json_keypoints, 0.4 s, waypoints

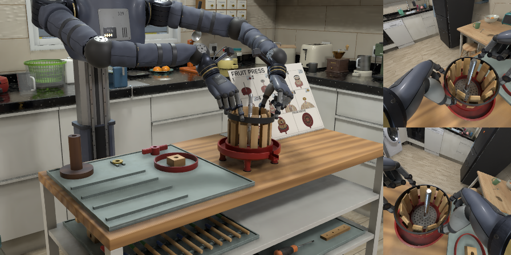R 607 154 173, 7 30 -95, 98 -20 2, 53, tips 10 2 125, 11 95 126, 7 45 63, -10 43 56, -22 42 51. L 631 281 162, -8 -47 -88, -98 19 -1, 51, tips 11 -3 125, 11 -93 126, 6 -45 63, -10 -43 56, -22 -42 51. Base. Camera 1585 -772 499, -76 59 -27, 61 79 0
{"right": {"points": [598.3, 117.9, 286.9, 571.5, 160.9, 172.2, 643.0, 146.5, 173.3], "thumb": [10.3, 2.0, 124.6], "index": [11.1, 94.6, 126.3], "middle": [6.6, 45.2, 62.8], "ring": [-10.2, 43.3, 56.0], "little": [-22.0, 41.8, 50.8]}, "left": {"points": [641.1, 338.1, 267.6, 596.6, 288.3, 161.8, 666.2, 274.5, 162.8], "thumb": [11.3, -3.1, 125.2], "index": [11.3, -93.4, 125.7], "middle": [6.3, -44.7, 62.6], "ring": [-10.3, -43.1, 56.0], "little": [-21.9, -41.5, 51.0]}, "base": [0.0, 0.0, 0.000]}

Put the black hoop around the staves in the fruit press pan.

{"right": {"points": [594.7, 119.9, 282.7, 576.3, 162.9, 168.5, 633.0, 151.1, 169.6], "thumb": [25.3, 17.0, 125.4], "index": [13.1, 83.6, 128.2], "middle": [6.6, 44.6, 62.7], "ring": [-10.4, 43.5, 55.9], "little": [-21.3, 41.0, 51.3]}, "left": {"points": [636.7, 329.1, 262.5, 599.9, 276.3, 157.4, 654.6, 265.0, 158.8], "thumb": [21.9, -15.4, 126.1], "index": [14.4, -79.1, 127.1], "middle": [6.3, -44.8, 62.6], "ring": [-10.4, -43.4, 55.8], "little": [-21.4, -41.5, 50.9]}}
